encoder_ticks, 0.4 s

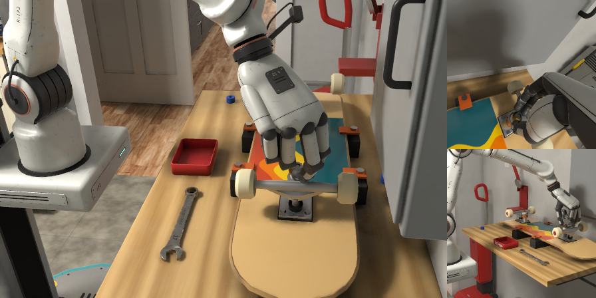R joints 18 9 102 -29 46 35, 641 -196 141, 4 17 -98, 62 -77 -11, 19, tips 21 46 176, 34 87 178, 9 86 177, -14 57 93, -31 55 85. Torso joints 492. Base. Camera 647 -903 573, -16 85 -50, 99 16 -4
2249,2156,3211,1715,2574,2446,19,21,46,176,34,87,178,9,86,177,-14,57,93,-31,55,85,492,0,0,2048

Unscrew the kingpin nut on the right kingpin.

2253,2154,3213,1728,2567,2421,12,21,50,176,34,83,178,9,82,178,-14,58,93,-30,55,85,492,0,0,2048
